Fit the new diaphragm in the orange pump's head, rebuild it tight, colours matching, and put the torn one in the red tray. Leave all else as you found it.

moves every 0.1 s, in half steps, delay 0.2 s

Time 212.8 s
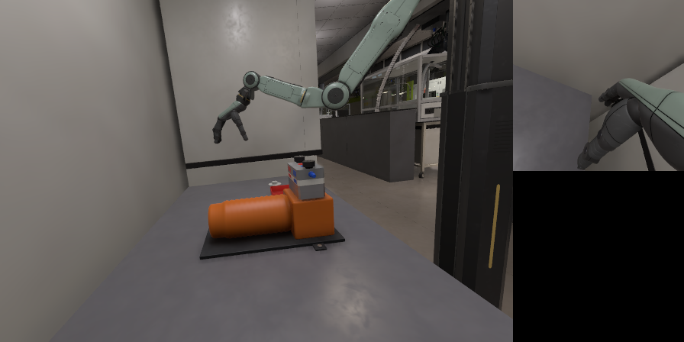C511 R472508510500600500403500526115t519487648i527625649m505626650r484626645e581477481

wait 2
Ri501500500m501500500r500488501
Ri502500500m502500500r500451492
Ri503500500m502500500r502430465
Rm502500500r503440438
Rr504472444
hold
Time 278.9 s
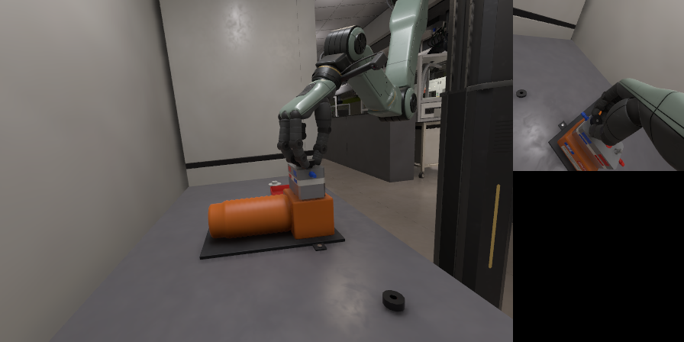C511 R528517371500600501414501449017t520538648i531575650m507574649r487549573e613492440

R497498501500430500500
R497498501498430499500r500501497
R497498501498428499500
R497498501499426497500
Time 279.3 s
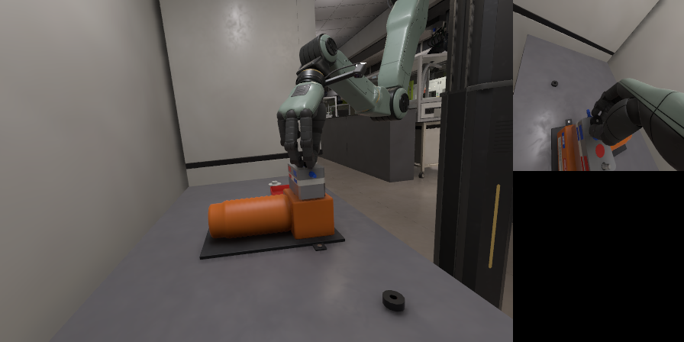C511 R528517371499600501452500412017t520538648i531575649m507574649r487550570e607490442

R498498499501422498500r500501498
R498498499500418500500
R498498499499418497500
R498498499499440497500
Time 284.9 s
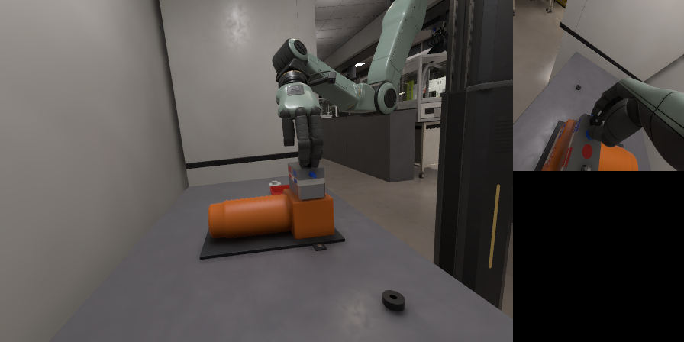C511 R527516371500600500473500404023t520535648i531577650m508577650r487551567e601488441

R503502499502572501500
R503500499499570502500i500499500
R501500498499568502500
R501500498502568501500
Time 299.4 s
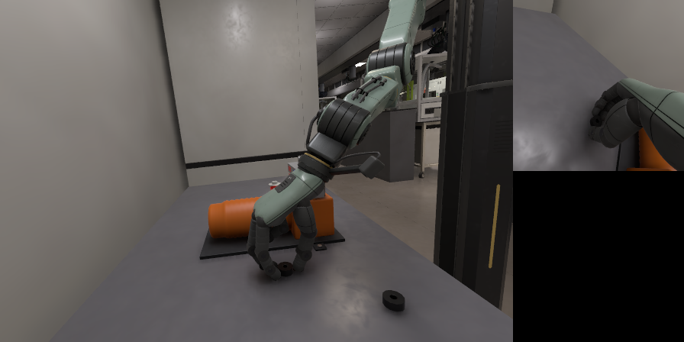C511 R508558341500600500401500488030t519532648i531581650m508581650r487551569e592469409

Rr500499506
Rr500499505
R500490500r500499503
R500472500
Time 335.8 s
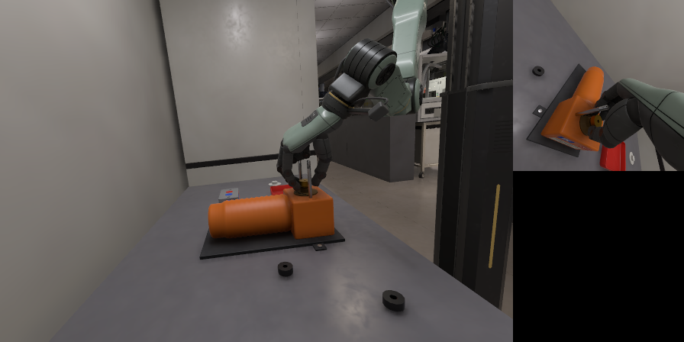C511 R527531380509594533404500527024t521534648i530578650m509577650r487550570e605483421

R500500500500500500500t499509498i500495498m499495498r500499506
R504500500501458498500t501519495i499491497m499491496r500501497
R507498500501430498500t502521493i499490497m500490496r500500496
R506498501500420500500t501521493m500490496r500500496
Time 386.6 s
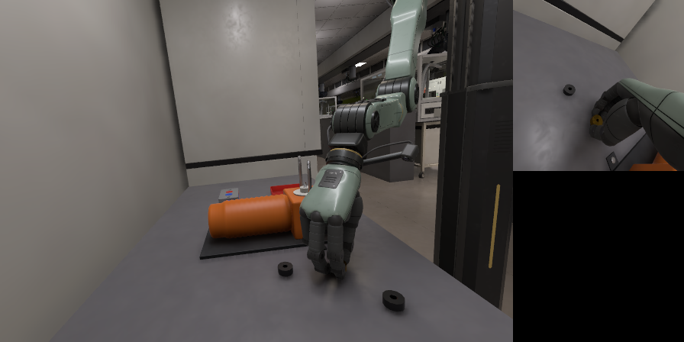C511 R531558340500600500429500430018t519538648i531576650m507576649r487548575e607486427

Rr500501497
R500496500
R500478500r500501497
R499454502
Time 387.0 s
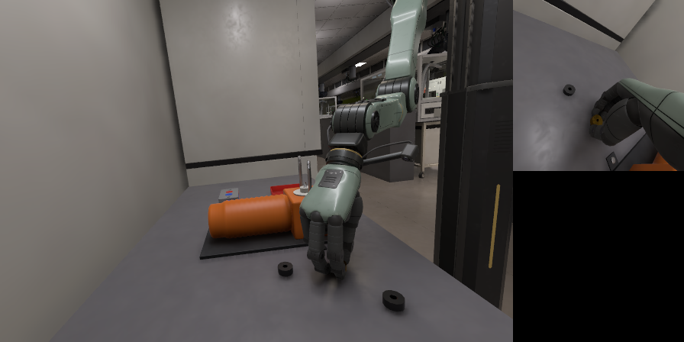C511 R531558340500600500429500430018t519538648i531576650m508576649r487549571e607486427

R499428506
R500412512r500501498
R499406521
R495406530501498498500
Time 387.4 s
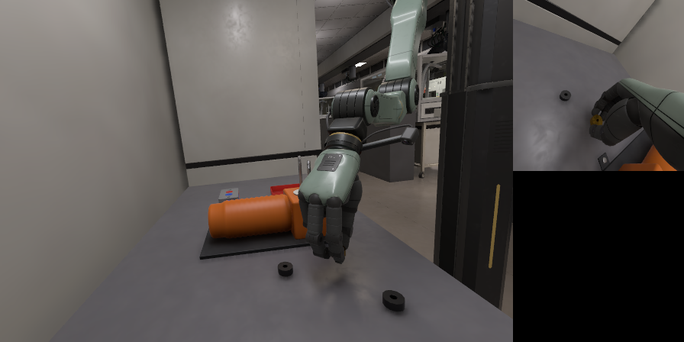C511 R531546341500600499429499430018t519538648i531576650m508576649r487550569e608487429

R493408541501496498500
R493414550
R493420560503496499500
R494428567503494499500
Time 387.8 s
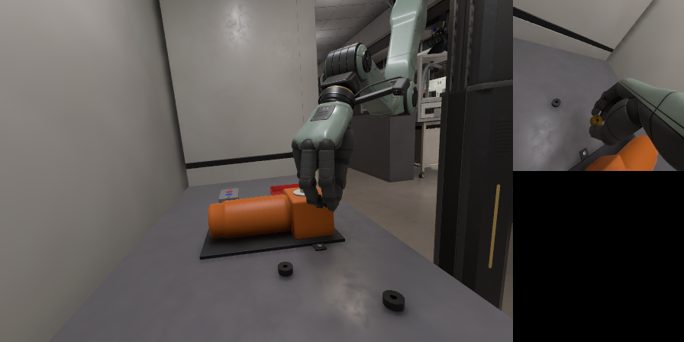C511 R530525348500600499430499429018t519538648i531576650m508576649r487551567e608489432

R491436575
R490442581501496498500
R489454585501494498500
R489468585501494498500
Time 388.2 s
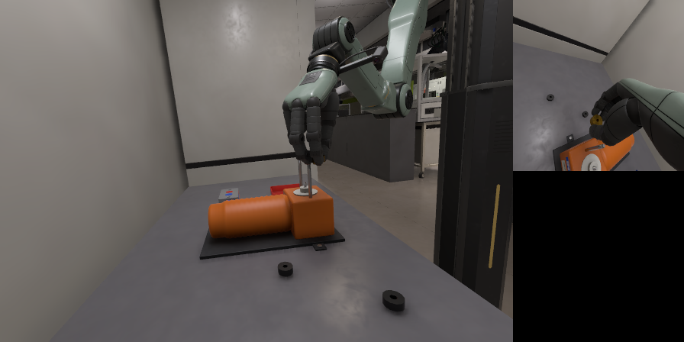C511 R529510363499600500432499427018t519538648i531576650m508576649r487551567e607490438

R493502568
R494538548503498499500
R497554524
R499554509
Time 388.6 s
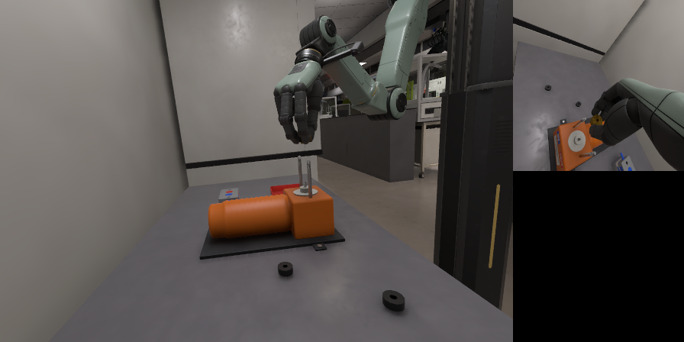C511 R528507379500600499435499424018t519538648i531576650m508576649r487551567e609492444

R500554500
R500550500
R502544501
R500534500
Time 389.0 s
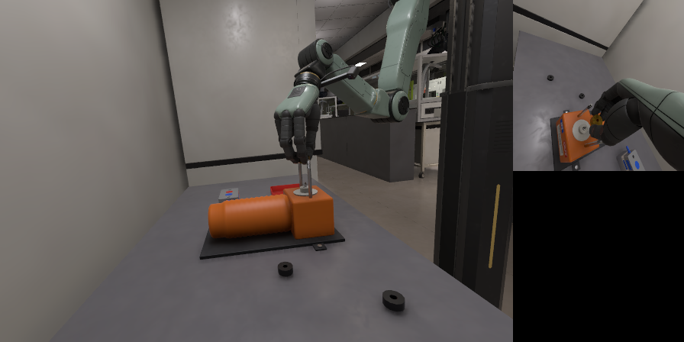C511 R527519381500600500435500424018t519538648i531576650m508576649r487551567e613493447

R500520500
hold
hold
R500500500
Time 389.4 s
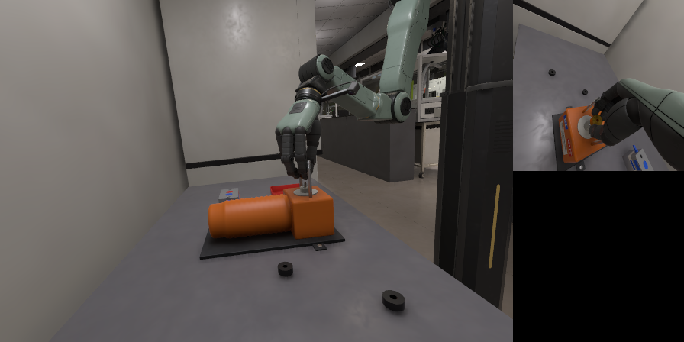C511 R527525381500600500435500424018t519538648i531576650m508576649r487551567e615494448

hold
hold
R500508500
R499518502498500499500
R501520503
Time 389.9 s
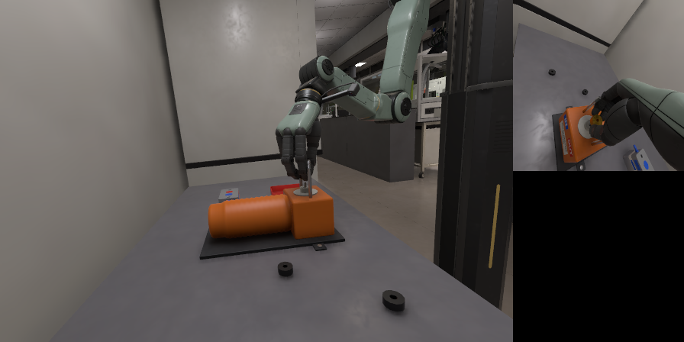C511 R527526381500600500435500424018t519538648i531576650m508576649r487551567e615494448

R500516500499502502500
R501510498499518502500
R501502498500538500500
R501500498500544500500
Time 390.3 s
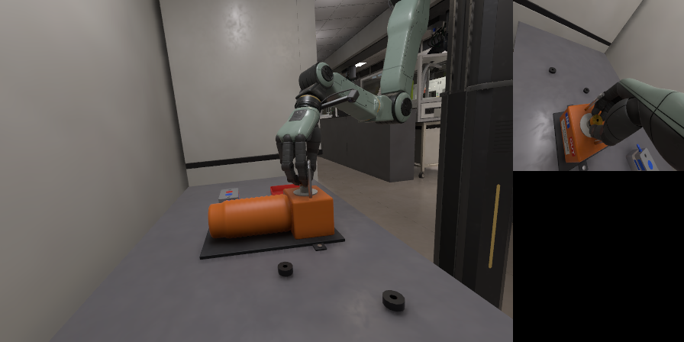C511 R527530381500600499433500426018t519538648i531576650m508576649r487551567e617495449

R501500498500542500500t502517495i499491497m500492497
R500500500502526501500t501506498i500497499m500497499
R503502499505506503500t501500500i500501500m500501500
R504502498516490512500
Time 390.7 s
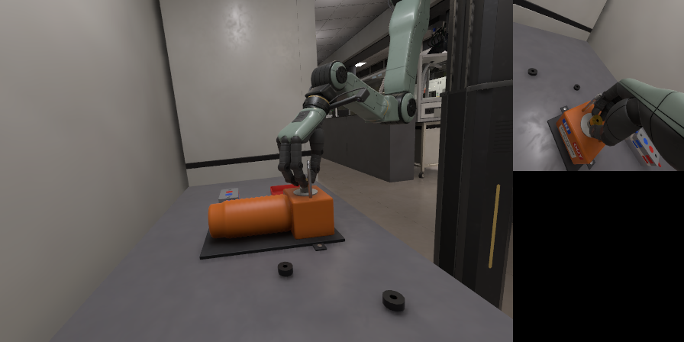C511 R527530381500600500414500449019t519537648i531575649m508576649r486552566e619495448

R506502494528478520500t501500500i499501500m500501500
R507502493533474526500i500501500m500501500
R504504493533474526500t500503500i499498500m500499500r500497512
R503502495521486515500t501513497i499494499m500494498r500498510
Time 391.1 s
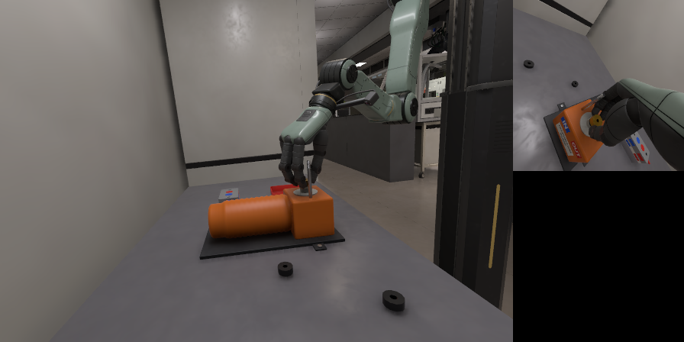C511 R527530381489598514420500441023t519536648i531577650m508578650r487551567e621495446

R501500498506502506500t502523493i499489497m500490496r500499505
R498500499499528502500t502526491i499488496m500489496r500500497
R497500498500552500500r500500497
R495500497500564500500m499489496r500500497
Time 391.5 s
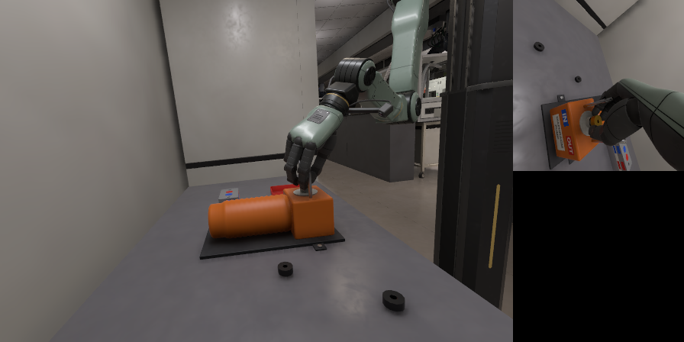C511 R528530381479594526422500437019t520538648i531576649m508576649r487549576e621495444

R493500496500572500500i498489497r500501497
R492500497502578501500r500501497
R493500500502580501500r500501497
R493502500500580500500
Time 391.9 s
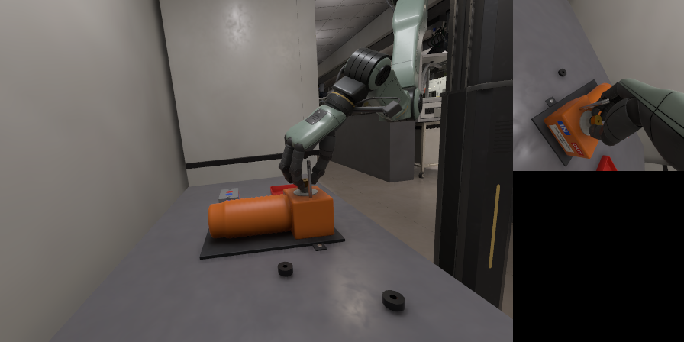C511 R527530380495594533401500484019t519538648i531575649m508576649r487549571e614490432

R492502502501580498500r500501498
R493500503501566498500t501513496i499494498m500494498
R496500502500532500500t500501500i500499500m500499500r500500501
R501500503500490500500t501500500i500501500m500501500
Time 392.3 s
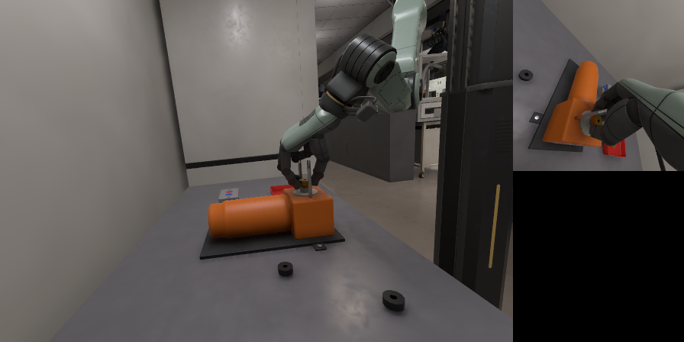C511 R527530380514594530409500542019t519538648i531575650m508576649r487550568e602480418

R504500500500450500500t501500500
R507502500500426500500i500502500m500502500
R508502503500418500500t499500500
R508500503500416500500i500501500
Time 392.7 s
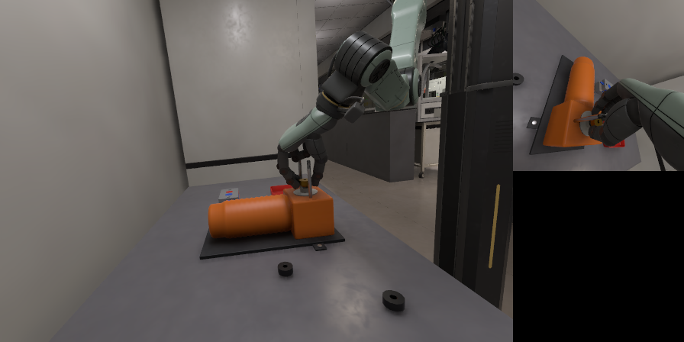C511 R527530380509594532404500528022t520535649i531577650m508578649r487550570e608486424

R505500503500418500500t499500500
R505500503499422502500t499501499m500499500
R505498503497428501500t500501499
R505498503497434501500m501500500r500498509
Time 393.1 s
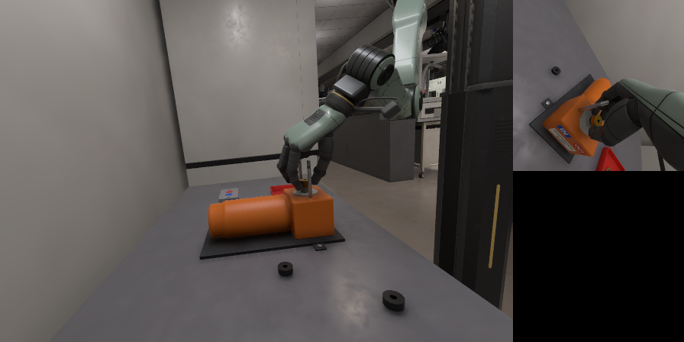C511 R527531380490594533405501468024t519535649i531578650m508579649r487550570e618493439

R502498501499456502500t500499500m501497500r500498510
R500498500t501505499i499497499m500497499
R498498499500520500500t501515496i499492498m499493497r500501499
R499500497498550499500t502524493i498489497m499490496r500500496
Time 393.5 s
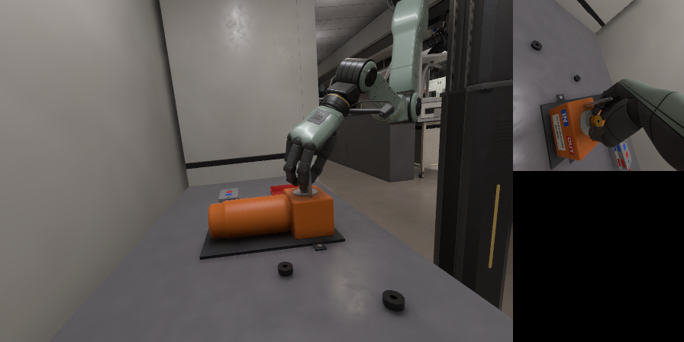C511 R527530381478594526425500434024t519535648i531578650m508577650r487548578e622495446

R498498496500564500500
R495498497500572500500t503522493i498489497m500490496r500500497
R493498496500576500500r500500497
R493498496502578501500r500500497
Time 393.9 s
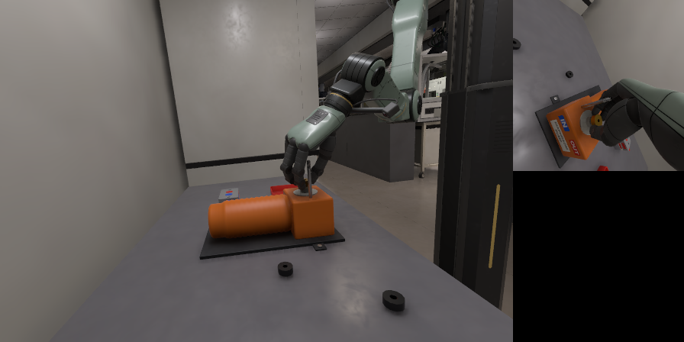C511 R528530381489594532406500466019t519538648i531577649m508576649r487548575e617492437

R492498497502580501500r500501497
R493498500502582501500t504522492r500501497
R493498500500572500500t502515495i499493498m500493497r500500498
R494498501501540498500t501503499i500498499m500498499r500499501
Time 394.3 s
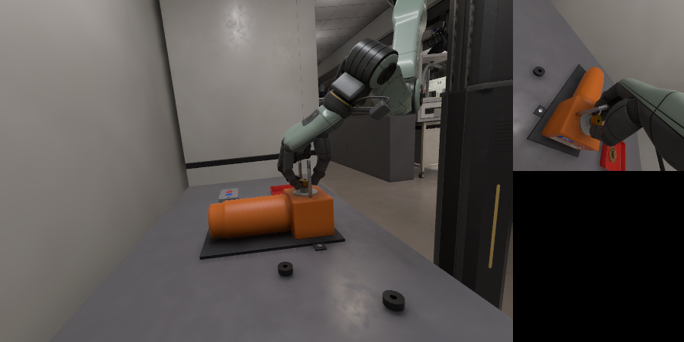C511 R527530380509594532403500526019t518538648i531576649m508576649r487549571e606484422

R500498500501500498500t500499500i500501500m500501500
R503498499500458500500r500500502
R506498499500430500500i500501500m500501500r500500501
R508500503500420500500t500501500i500501500
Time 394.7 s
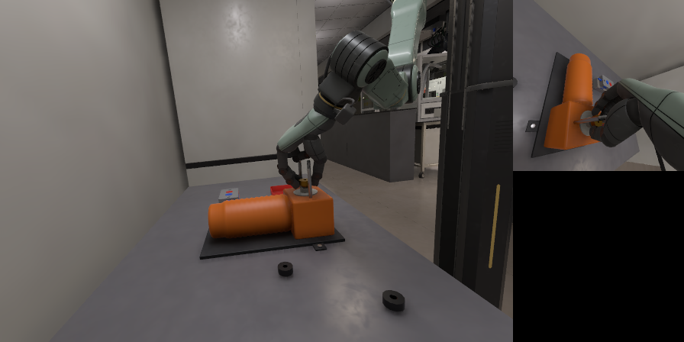C511 R527530380515594531410500543022t518536648i531577649m508577649r487548572e605483420

R508500503500418500500
R505502503500420500500
R505502503497422501500
R505500503497428501500t500502499i500499500
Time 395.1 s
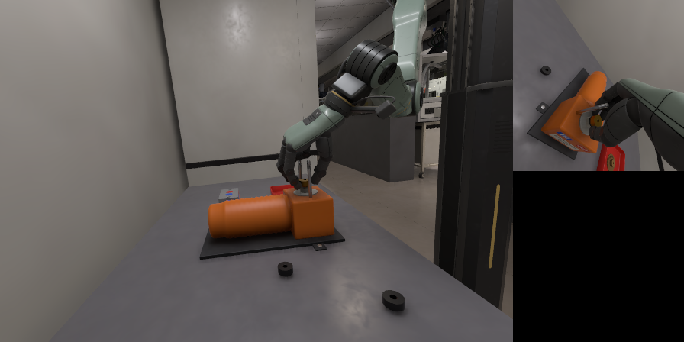C511 R527530380495594534401500484024t519535648i531578649m508578649r487548572e616492435

R504500505500432500500t501500500i500501500m500501500r500500503
R502500504500452500500i500498500r500500508
Rt500498501i500497501r500500507
R498502499498514499500t501504499i500499500m500498500r500500504
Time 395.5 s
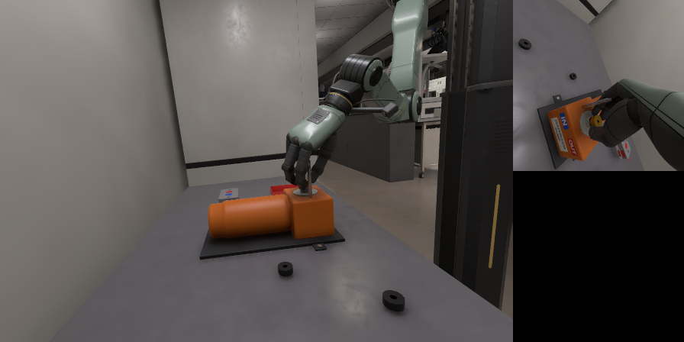C511 R528530381479594527422500437024t519535648i531578649m508579649r487548574e622495445

R497502498498544499500t501514496i499495498m500494498r500501498
R497500498500562500500t502523492i498491496m500490496r500500496
R496500495500572500500t503523493i498490497m500490496
R493498496500578500500i498489497r500500497
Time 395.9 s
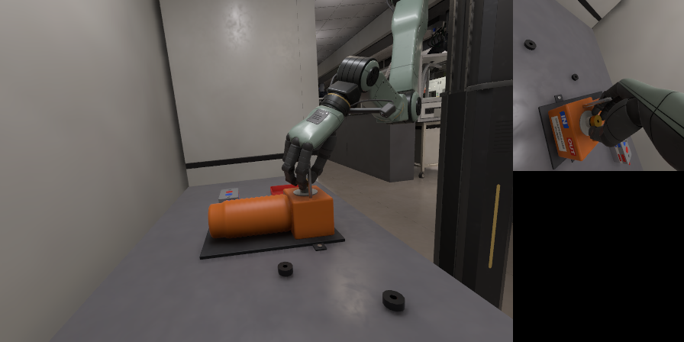C511 R527530381484594529413500451021t519537648i531577649m508577649r487549578e619494441

R493498496502580501500r500500497
R492498497502580501500r500500497
R493498500502582501500r500501497
R493498500500578500500r500501497
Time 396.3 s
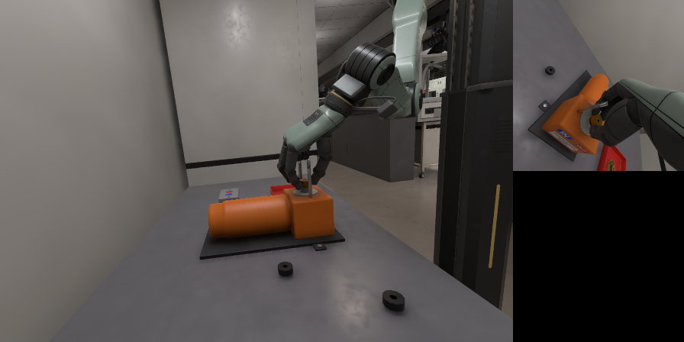C511 R527531380503594533400500508019t519538648i530576649m508576649r487549574e610487426

R494498501500548500500
Rr500501497
hold
hold
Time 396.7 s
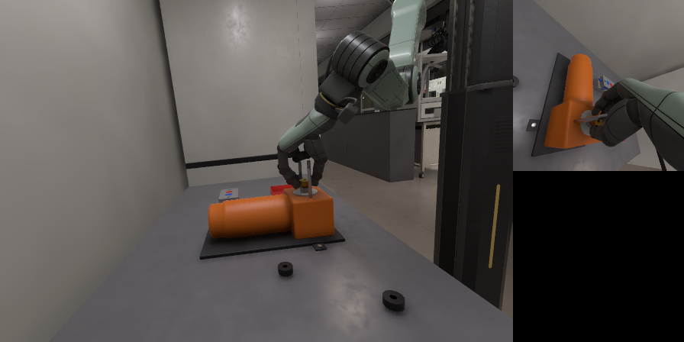C511 R527531380517594529413500550019t518538648i530576649m508576649r487550571e602480417

Rt502511497i499495499m500495498
R500498500500494500500t499500500i500499500m500499500r500499501
R503498499500464500500t500499500i500501500m500501500
R506500499500434500500
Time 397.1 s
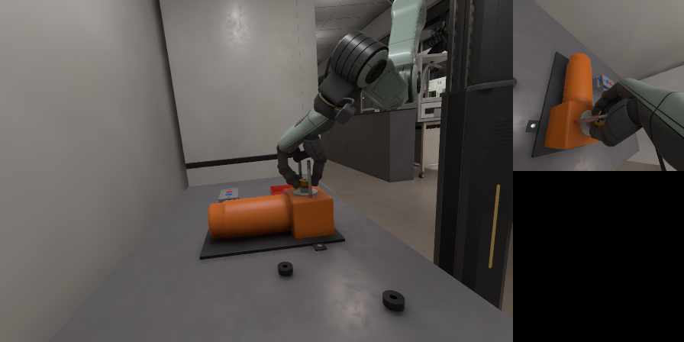C511 R527530380517594529413500549020t518537648i530576649m508576649r487550569e602480418

R507500500500422500500r500500501
R508500503500420500500
R505500503499420502500
R505502503497422501500
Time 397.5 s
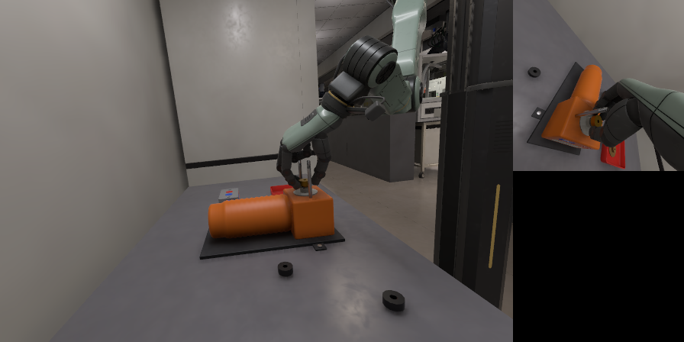C511 R527530380501594534400501503023t519535648i530578649m508578649r487550570e613489431

R505502503498428499500
R504500505500432500500
R502500504499448502500t501502500i500501500m500500501r500499509
R502502501497476501500t502511497i500496499m500496499r500499507
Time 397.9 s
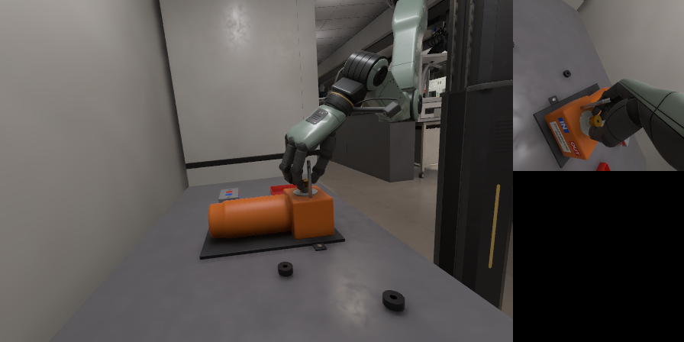C511 R527530380482594529415500447023t519535648i530578649m508578649r487550570e621495444

R500502500498508499500t502520494i499491498m499492497r500500502
R497502498501540498500t502521493i499490497m499491496r500500497
R495502497500560500500t502519495i499492498
R495500497500568500500t502516496i499493498m500494498r500500497
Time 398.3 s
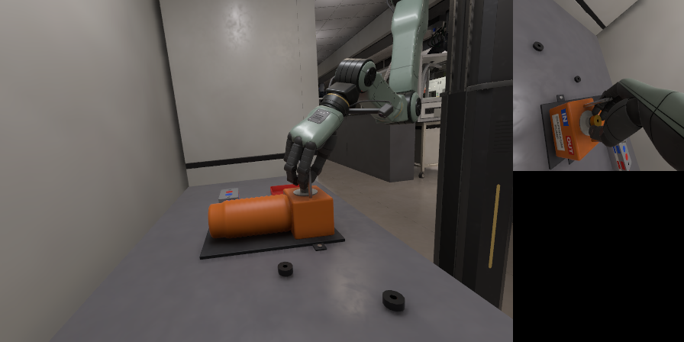C511 R528530381480594527420500440020t519538648i531576649m508577649r487549576e621494443

R495500497500574500500t502519494i499492498m500492497r500501497
R492502497500580500500t503522492i498491497m500491496r500501497
R491502499500582500500r500501497
R493500500503582499500t503522493m500491497r500501497
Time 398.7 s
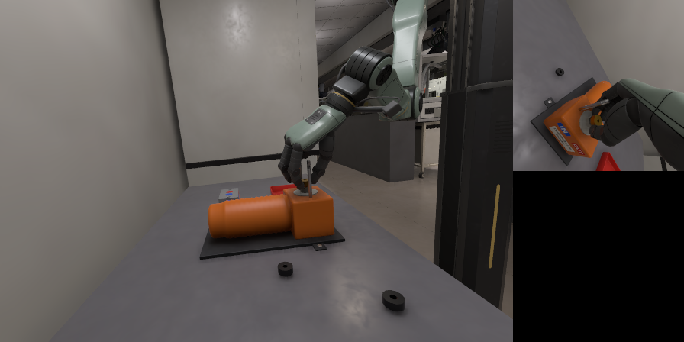C511 R527530380496594533401500489019t519538648i531576649m508576649r487549572e613490431

R492500502503580499500t503519494i499492498m500492497
R494500501502554501500t501508498i500496499m500497499r500500501
R499500502500518500500t500499500i501500500m500500499r500499502
R502500501500474500500i500501500
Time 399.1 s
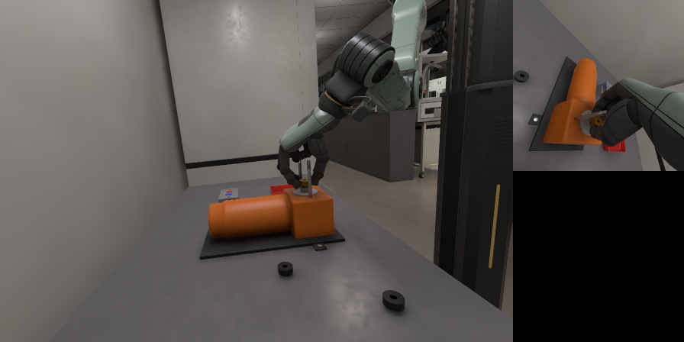C511 R527530380515594530411500546019t518538648i530576649m508577649r487550568e602480418

R504500500501438498500
R506500501500422500500
R506502501500418500500m500499500
R508502503500418500500
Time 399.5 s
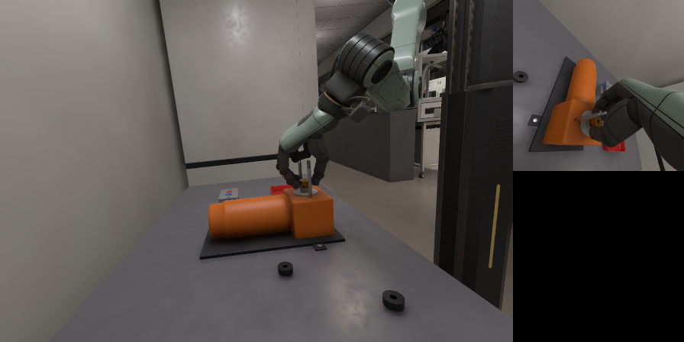C511 R527530380508594533402500521023t519535648i531577649m508578648r487549570e610487426

R507500504499420502500t500503500
R505500503497426501500t500503499
R504500505498432499500i499499500
R502500504500442500500t501505499m500499500r500499509
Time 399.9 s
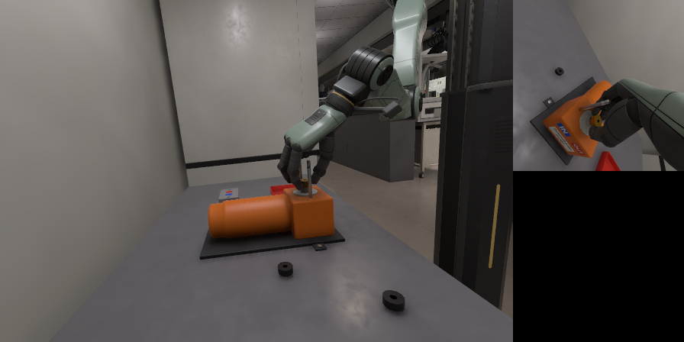C511 R527530380487594532408500461023t519536648i531577649m508577649r487549570e619494441

R502500501499470502500t501514497i499495499m500495499r500499506
R500500500498502499500t502522493i499490497m500491497r500501501
R498502496498534499500t501520494r500500497
R496502495500556500500t502520494r500500497
